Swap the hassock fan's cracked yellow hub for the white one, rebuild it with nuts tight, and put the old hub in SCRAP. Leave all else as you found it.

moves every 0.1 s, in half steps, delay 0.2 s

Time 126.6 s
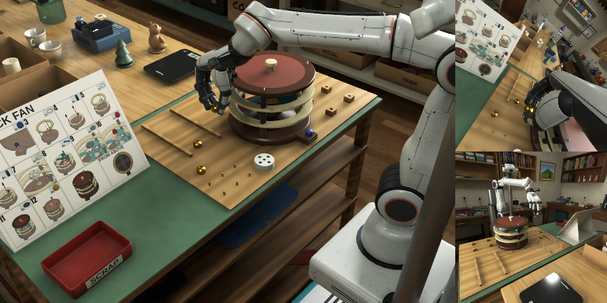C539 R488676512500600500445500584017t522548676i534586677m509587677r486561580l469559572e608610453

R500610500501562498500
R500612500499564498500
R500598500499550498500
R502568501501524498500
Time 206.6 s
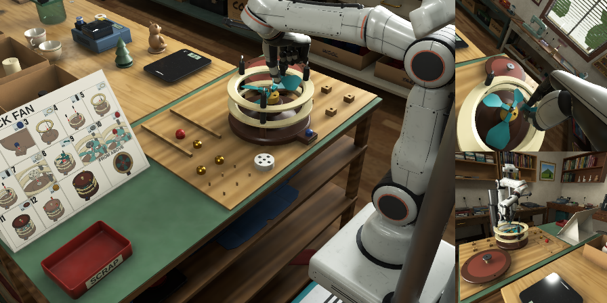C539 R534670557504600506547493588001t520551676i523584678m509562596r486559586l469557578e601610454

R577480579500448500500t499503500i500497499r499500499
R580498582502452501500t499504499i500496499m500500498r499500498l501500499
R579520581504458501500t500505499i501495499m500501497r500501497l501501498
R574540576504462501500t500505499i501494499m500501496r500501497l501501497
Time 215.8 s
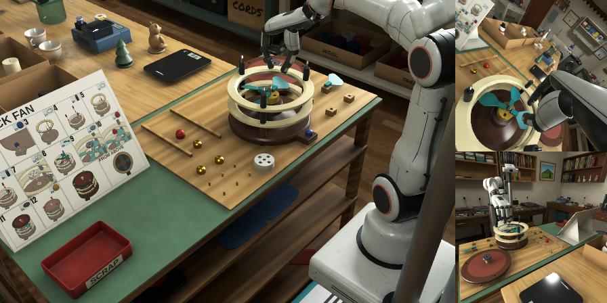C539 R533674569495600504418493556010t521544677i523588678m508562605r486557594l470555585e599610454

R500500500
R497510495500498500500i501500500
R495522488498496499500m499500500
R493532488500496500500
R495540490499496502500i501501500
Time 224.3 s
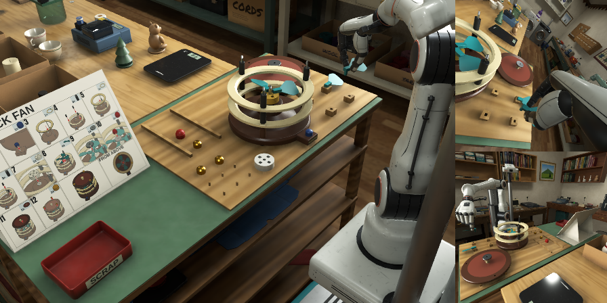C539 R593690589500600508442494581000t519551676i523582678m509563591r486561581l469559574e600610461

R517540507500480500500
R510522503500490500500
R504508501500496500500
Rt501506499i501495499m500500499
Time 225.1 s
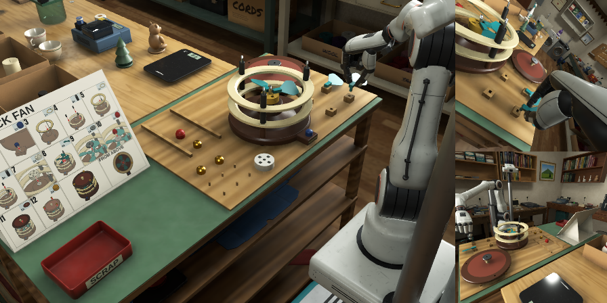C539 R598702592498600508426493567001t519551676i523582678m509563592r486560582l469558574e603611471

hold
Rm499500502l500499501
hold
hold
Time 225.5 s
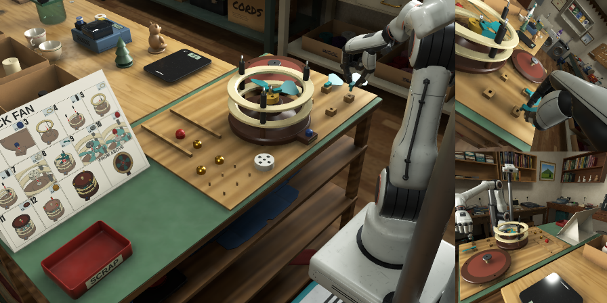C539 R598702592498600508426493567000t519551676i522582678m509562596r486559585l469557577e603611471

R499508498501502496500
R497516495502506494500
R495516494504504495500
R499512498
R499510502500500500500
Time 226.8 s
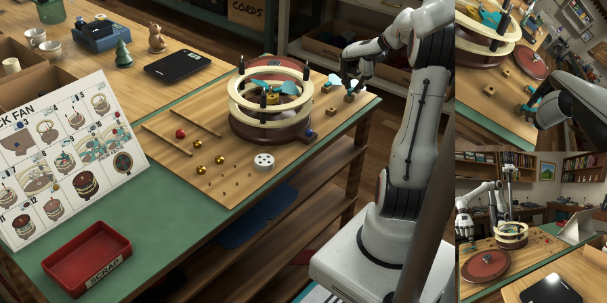C539 R597708592501600509428495569000t519551676i522582678m509562596r486559585l469557577e603611471

hold
R501500498
R499504496
R499508496
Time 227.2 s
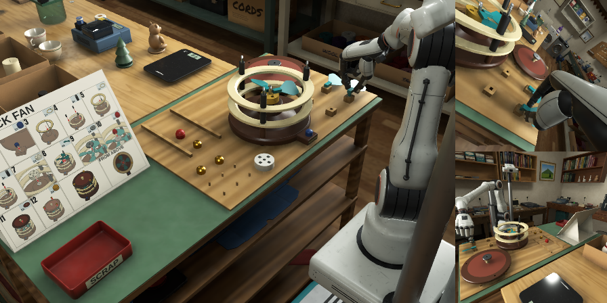C539 R597708592501600509428495569000t519551676i522582678m509562596r486559585l469557577e603611471

R501508498
R500508500
R500508500
R500506500
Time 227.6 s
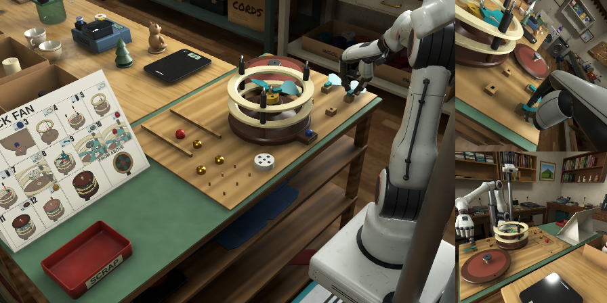C539 R597710592501600509428495569000t519551676i522582678m509562596r486559585l469557577e603611472

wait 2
Rt500502500i500498500
Rt499500500i500499500
Rt500499500i500501500
Rt500498500i500502500
Rt500498500i499503500
Rt500497500i499503500
Rt500497500i499503500
hold
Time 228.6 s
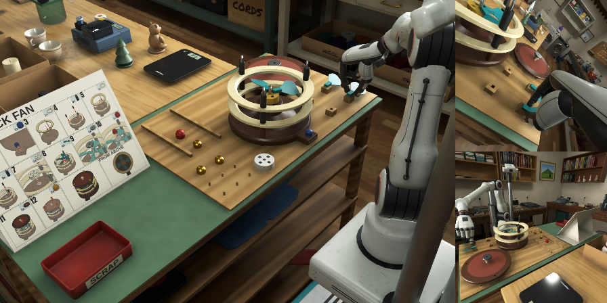C539 R597711592501600509428495569004t519548676i522584678m509562597r486559585l469557577e603612472

Rt502498500i500503500m500500503r500500503l500500502
Rr499501504
R499498498m499500503r499501505l500500502
Rm499500503r500500503l500500502
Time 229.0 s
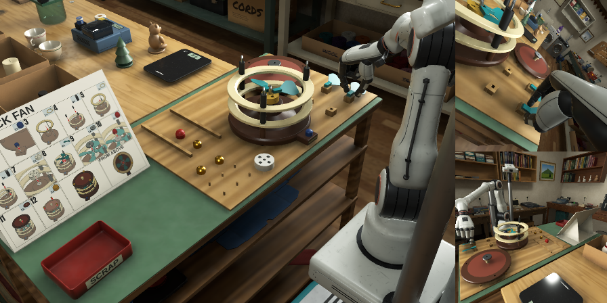C539 R597711592501600509428495569008t520545676i522587678m509562599r486559588l469557579e603612472

R499484498i500501500m499500503r500500503l501500502
R498460499t501499500m499500503r500499502l501500502
R489434495500502500500t501499501m499500503r500499502l501500502
R473420486500506500500i501500500l500500502
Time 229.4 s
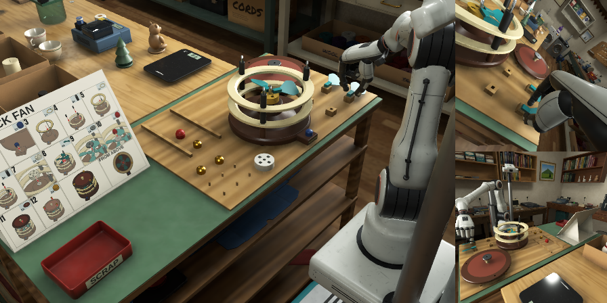C539 R597707592501600510428494569009t521545676i523589678m508562602r486559591l469557581e602611471

R456414479499508502500m499500502r500499502l500500502
R445410476498510501500l500499502
R439408472498510501500m499500501l501499501
R437410471499510502500i501500500m499500501l501499501
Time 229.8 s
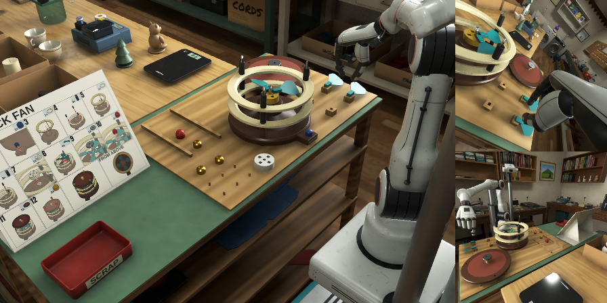C539 R588689588501600509432494573010t521544677i524589678m507562605r486557594l469556584e600610460

R434412470499512504500
R428420469497512503500i501500500m499500500
R422430467499512504500m499500500
R413442462499512504500m499500500
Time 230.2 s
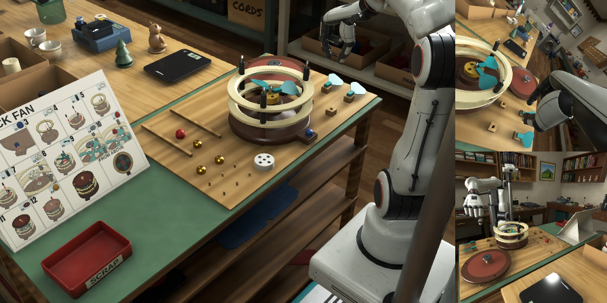C539 R574670581501600508439494579010t521544677i525589678m506562606r486557594l470555584e599610450

R406460458499510504500m499500500
R400478456499510504500m499500500
R402502457499512504500m498500500
R404526458498514506500i501500500
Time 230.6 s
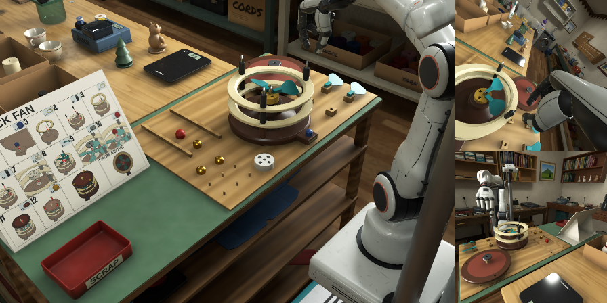C539 R553661573500600507447494584010t521544677i526588678m505562606r486557594l470555585e602611444

R425544466498512506500
R456554481499508504500i501501500m498500500
R479552492499506504500i501501500
R497534497
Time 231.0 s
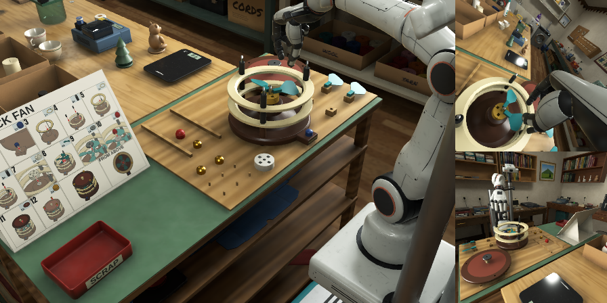C539 R537669566499600507455494589010t521544677i527587678m504562606r486557594l470555585e606611443

R502516499i501502500m498499500
hold
Rm497499499
Ri500501501
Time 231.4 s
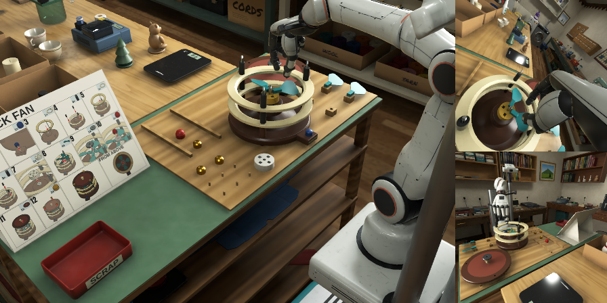C539 R536674565498600506456493590009t521544677i529587678m502562606r486557594l470555585e606611443

hold
Ri500501500m499500500
hold
R502500501
R501500502
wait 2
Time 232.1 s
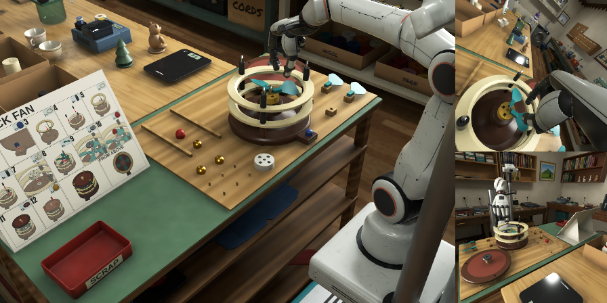C539 R536674565497600506456493590009t521544677i531587678m501562606r486557594l470555585e606611443

hold
R497512495502504501500r499500500
R493526490501508502500
R491536489499508502500
R492540491500506500500
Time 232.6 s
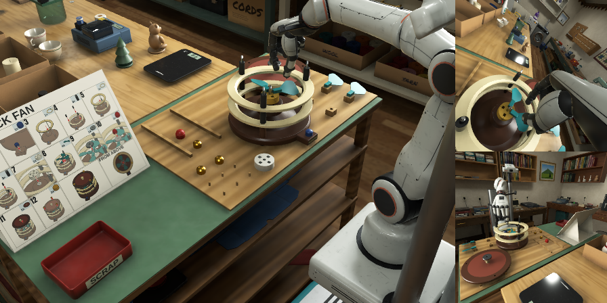C539 R535676565497600507458493590009t521544677i531587678m501562606r485557594l470555585e606611442

R495540496
R499538498
R502530501
R502522501
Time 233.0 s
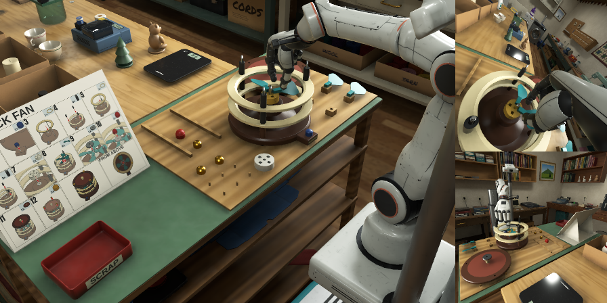C539 R534685564497600507461493592009t521544677i531587678m501562606r485557594l470555585e607611443

R500514500
R501508498
hold
Ri498501501
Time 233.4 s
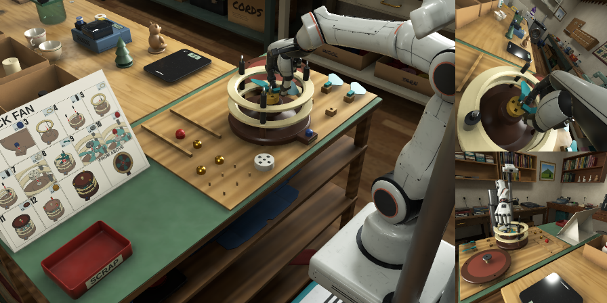C539 R534690564497600507461493592009t521544677i531587678m501562606r485557594l470555585e606611443

Rt500504500i498505501
Rt500507499i499499500
Rt500506500i501493500
Rt500505500i500493500
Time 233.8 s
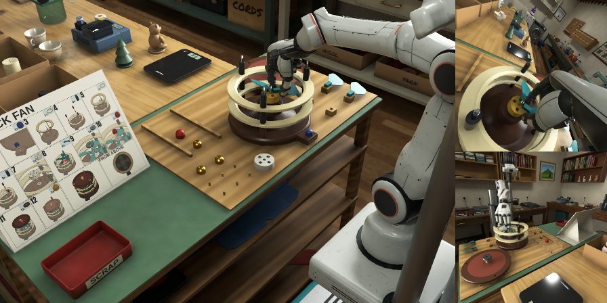C539 R534689563497600507461493592007t521547677i530589678m501561606r485557594l470555585e606611443

R500502500t500504500i500492500
Ri499495500
Rt500502499i498499499m502501500
Rt500505498i497496497m503500498r500500497l501500498
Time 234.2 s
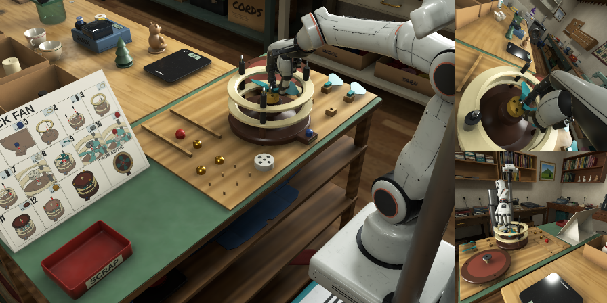C539 R534689564497600507461492592000t521552677i531584679m501561605r485557594l470555585e606611443

Rt501507498i497494497m504499495r501500496l501501496
Ri497494498m503499495r501500496
Ri497494498m503500495r500500496l501501496
Rm502500495r500500496l501501497
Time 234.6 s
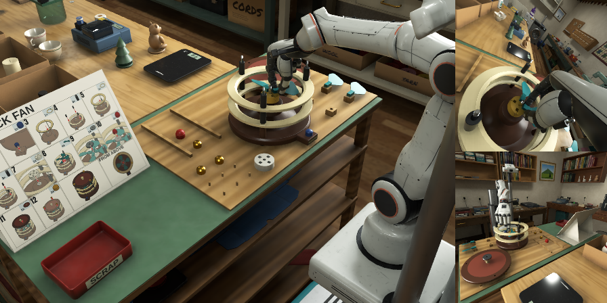C539 R534689563497600507461492592000t521553676i528584678m505561601r486557591l470556581e606611443

Rt501506498i498494498m502500496r500501496l501501497
R502500501m501500496r500501496l500501497
R502492501t500506498m501500496r500501496l500501497
R502484501m501500496r500501496l500501497
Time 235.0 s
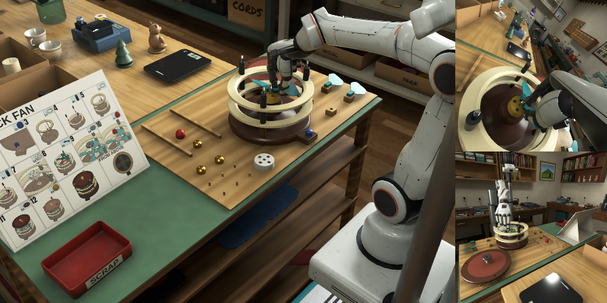C539 R534689563497600507461493592000t521552676i525583678m508561596r486558586l470557577e606611443

R502478501t499506498m501501496r500501496l500501497
R502474501i499494498r500501497
R502460501
R501442502t500506499m500502499r499502499
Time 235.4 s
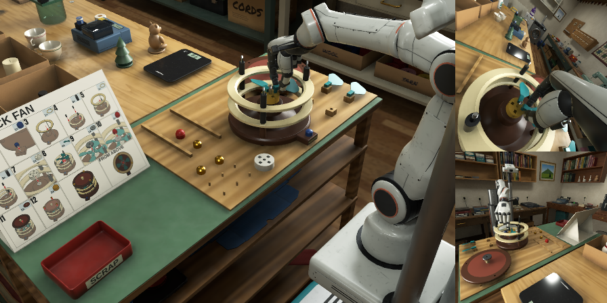C539 R534686564497600507461493592000t519552676i524583678m509562591r486559582l469559574e607611443

R507428512500496500500
R514428531501492498500
R526452562501482498500
R540484586501472496500
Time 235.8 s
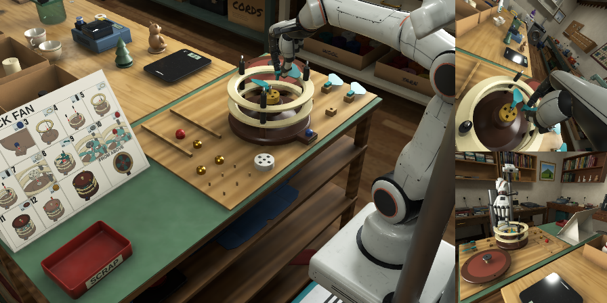C539 R535671567497600507459492591000t518552677i523583677m509564590r485560581l469559573e606611444

R555500589501468496500
R569500576502468499500
R586502548502468499500
R597512524503470497500
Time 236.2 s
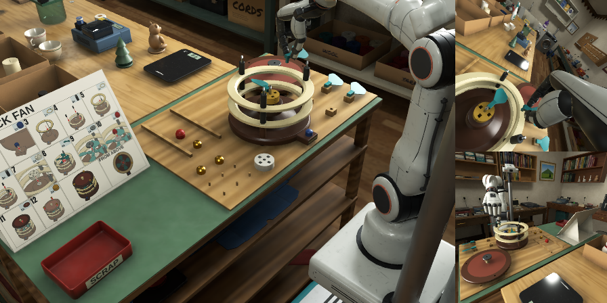C539 R546669584498600507439493579000t518552677i523583677m509564590r485560581l469559573e599610457

R577544508502480499500
R548580501502490499500
R519602499501496498500
R504602499
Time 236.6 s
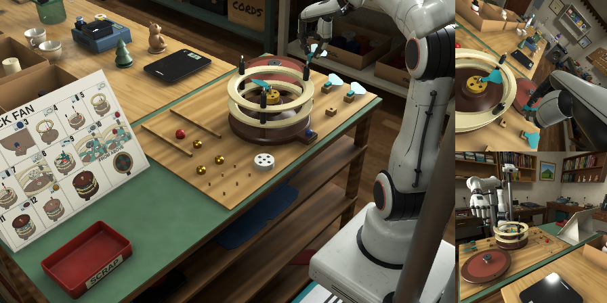C539 R563679588497600509427492567000t518552677i523583677m509564590r485560581l469559573e599610461

R501592498
R501572498
R499544498
R499524498
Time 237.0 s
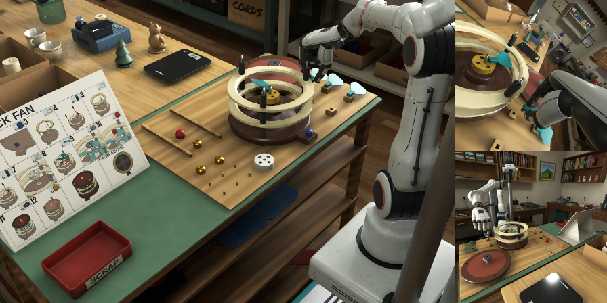C539 R563698588498600508426493567000t518552677i523583677m509564590r485560581l469559573e599610464

R501510498
hold
hold
hold
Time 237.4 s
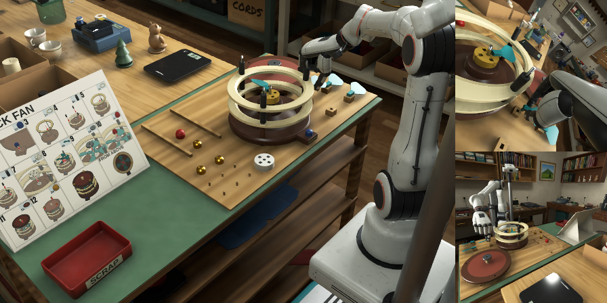C539 R563702588498600509426493567000t518552677i523583677m509564590r485560581l469559573e598610465

hold
R500500500
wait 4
R494508492504514495500
R489516486505526491500
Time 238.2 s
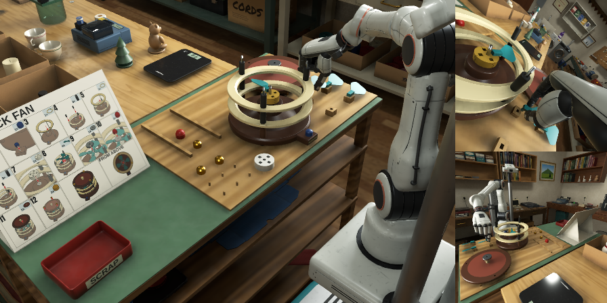C539 R563702588498600509426493567000t518552677i523583677m509564590r485560581l469559573e598610465

R491514489504518493500
R497510497503506497500
R499510502
R499508502
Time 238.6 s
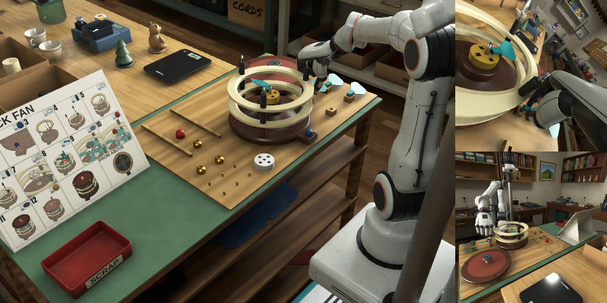C539 R562705586504599511435494576000t518552677i523583677m509564590r485560581l469559573e598610460

R501506502
R501504502
R499504502
R500504500
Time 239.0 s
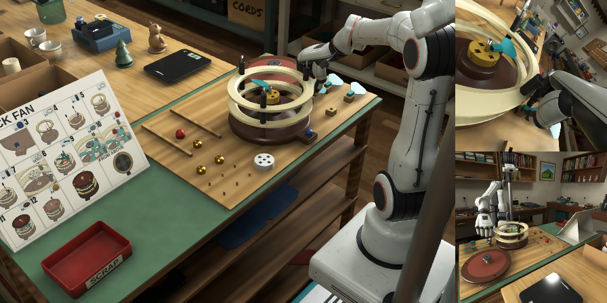C539 R562707587504599511435494576000t518552677i523583677m509564590r485560581l469559573e598610462

hold
hold
hold
R500502500
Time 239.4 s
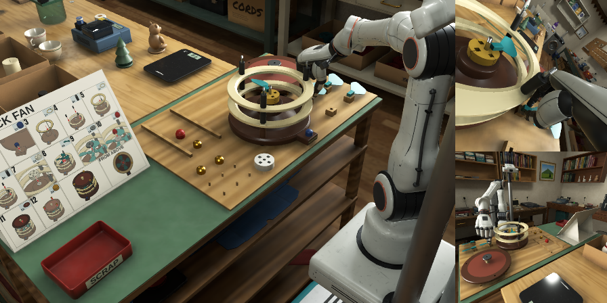C539 R562708587504599511435494576000t518552677i523583677m509564590r485560581l469559573e598610462

R501506498
R501508498
R501508498
R500508500
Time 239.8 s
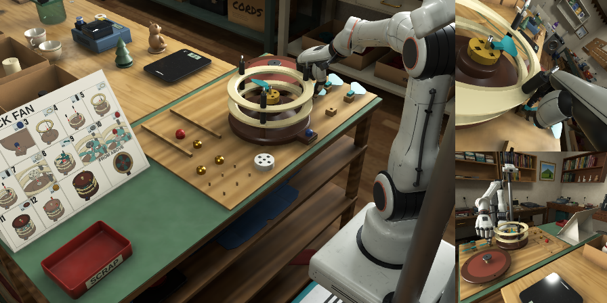C539 R562709587504599511435494576000t518552677i523583677m509564590r485560581l469559573e598610462

R500510500
hold
R500502500
R500500500
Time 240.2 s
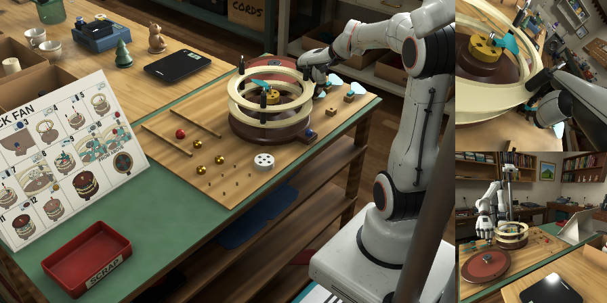C539 R562711587504599511435494576000t518552677i523583677m509564590r485560581l469559573e598610463

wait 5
Rt500503499i500497500
R500498500t500501500i500499500
Rt500499500i500501500
Rt500498500i500502499
Rt500498500i499503500
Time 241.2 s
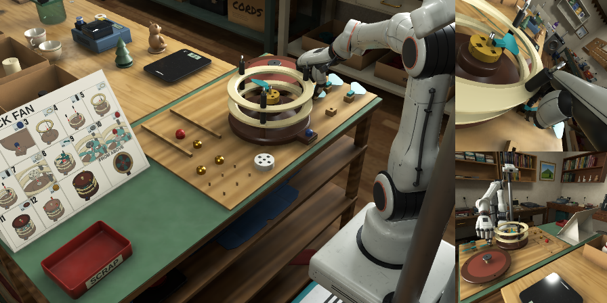C539 R562710587504599511435494576001t517551677i523584678m509564590r485560581l469559573e598610463

Rt500497500i499503500
Rt500497500
Rt502495500i500502500m500498504r500499502l500499502
Rt503496500m500499506r500500505l500500505
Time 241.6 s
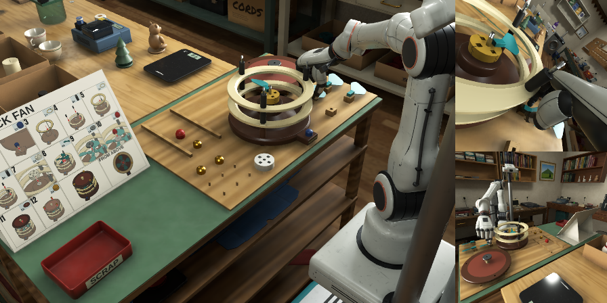C539 R562710587504599511435494576006t517548677i522586677m509564590r485560581l469559573e598610463

Rt503497500m500498510r500498505l500499505
Rt502499500i499500501m500500507r500499503l500500505
Rm500501505r501496506l502497505
R501484498t501500500i499500500m500500503l502497505
